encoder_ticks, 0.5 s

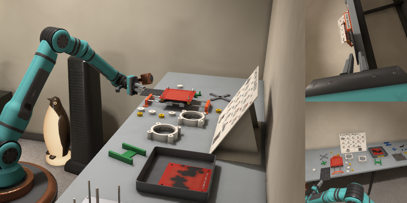R joints -37 31 98 -84 97 40, 808 287 2, 48 -88 0, 0 0 -100, 16. Base. Camera 358 -1676 687, 23 91 -35, 97 -24 2
1627,2406,3165,1088,3146,2507,16,0,0,2048

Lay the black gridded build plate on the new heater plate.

1637,2404,3168,1082,3138,2507,16,0,0,2048
